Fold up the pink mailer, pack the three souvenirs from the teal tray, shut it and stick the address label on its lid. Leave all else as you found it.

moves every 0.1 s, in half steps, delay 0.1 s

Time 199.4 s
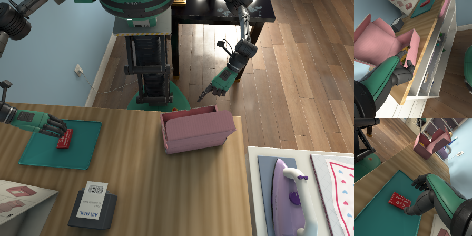C562 R376665325501600501600499503068t515505625i521588625m504588625r487588622l473591609e347602402 L540669372498600498572503569000t532417588i527356597m505460564r490463559l479462554e570624471

R496516501499498502500
hold
hold
R500530500t500501500l500499500
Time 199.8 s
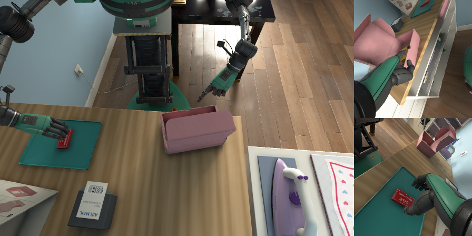C562 R374669325500600500600500505068t515505625i521588625m504588625r487588622l473591609e349604401 L541669372498600498572503569000t532417588i527356597m505460564r490463559l479462554e570624471

R500558500t500502500i500498500m500499500
R502560501t501509500i500494500m500497500
R502546501t501500500i500499500m500499500
R500536500t500498500i500502500m500501500
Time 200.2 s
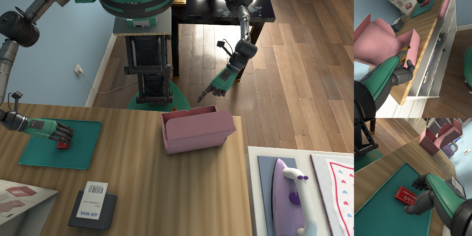C562 R375679325500600500600500505060t515510625i521584625m504586625r487588622l473590609e352608400 L541669372498600498572503569000t532417588i527356597m505460564r490463559l479462554e570624471

R500530500
R500518500
hold
hold
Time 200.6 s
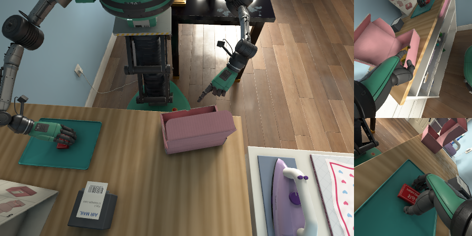C562 R375685325500600500600500505066t515506625i521587625m504588625r487588622l473590609e355611398 L541669372498600498572503569000t532417588i527356597m505460564r490463559l479462554e570624471

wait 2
Rt500501499i500496500m500497500r500498500l500495501
Rt500503499i500494500m500495500r500495500l500493501
Rt500504500l500494500
Rt500505500i500495500m500495500r500495500l500496500
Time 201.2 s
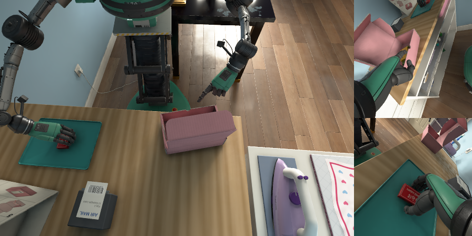C562 R375685325500600500600500505060t515508624i521583625m504584625r487585622l473584610e355611398 L541669372498600498572503569000t532417588i527356597m505460564r490463559l479462554e570624471

Rt500506500i500495500m500495500r500495500l500496500
Ri500495500m500495500r500495500l500495500
Rt500504500i500495500m500495500r500495500
Rt500504500i500495500m500495500r500495500l500496500
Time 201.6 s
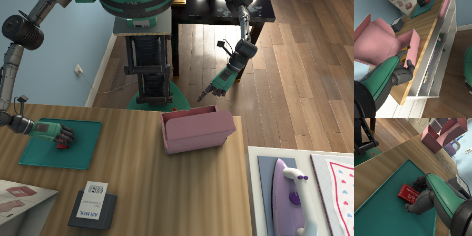C562 R375685325500600500600500505048t515514624i521577625m504578625r487579622l473578609e355611398 L541669372498600498572503569000t532417588i527356597m505460564r490463559l479462554e570624471

Rt500504500i500495500m500495500r500495500l500496500
Rt500504500i500495500m500495500r500494500l500496500
Rt500499500i500501500m500498500r500494500l500496500
Rt500505500i500499500l500496500
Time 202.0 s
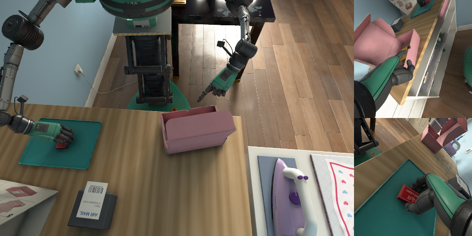C562 R375685325500600500600500505043t515515624i521573625m504573626r487572622l472573609e355611398 L541669372498600498572503569000t532417588i527356597m505460564r490463559l479462554e570624471

Rt500511498i500496499m500499499r500498499
Rt500515498i500493499m500497499r500497499
hold
Rt500513498i500492499m501495499l500499500
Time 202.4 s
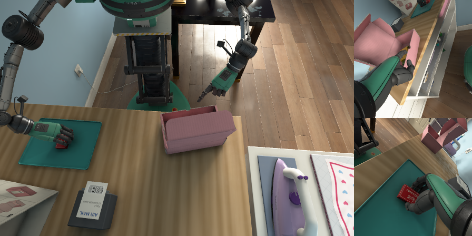C562 R375685325500600500600500505040t516517624i521572625m504572625r487572622l472570609e355611398 L541669372498600498572503569000t532417588i527356597m505460564r490463559l479462554e570624471

hold
Rr501497499l500499500
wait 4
R500468500
R500436500
R502414501e468460512
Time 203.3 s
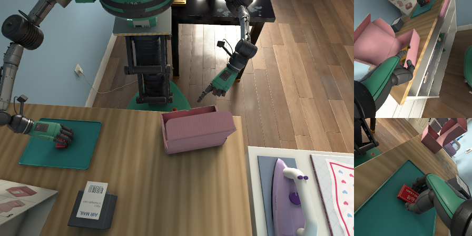C562 R375680325500600500600500505040t516517624i521572626m504572625r488572622l472569609e352608400 L541669372498600498572503569000t532417588i527356597m505460564r490463559l479462554e570624471

R510414502500502500500
R535430504500512500500
R562452505500520500500
R582472508501528498500
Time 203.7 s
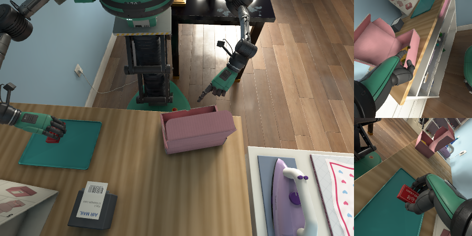C562 R380664326500600500600500499040t516517624i521572626m504572625r488571622l472569609e346602404 L541669372498600498572503569000t532417588i527356597m505460564r490463559l479462554e570624471

R595484509501532498500
R601490509501534498500e491492507
R602490507500536500500
R601490509500536500500
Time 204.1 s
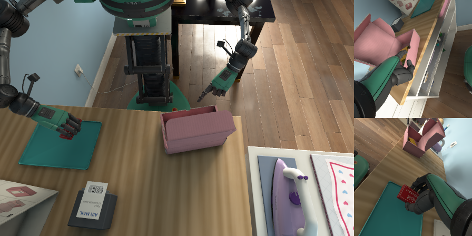C562 R400661328500600500597500476040t516517624i521572626m504572625r488571622l472569609e343601406 L541669372498600498572503569000t532417588i527356597m505460564r490463559l479462554e570624471

R603490509499536497500
R603490509499536497500
R602490511501534498500
R600494517500532500500e525492471
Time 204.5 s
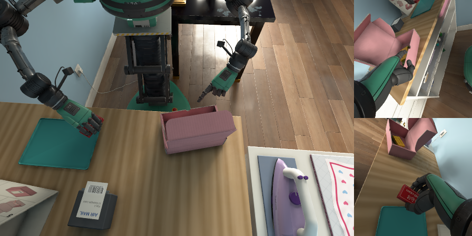C562 R422659330500600500587500451040t516517624i521572626m504572625r488571622l472569609e347601402 L541669372498600498572503569000t532417588i527356597m505460564r490463559l479462554e570624471

R597500526500530500500e530494470
R595502532501528498500
R596504535501528498500
R595508536500528500500
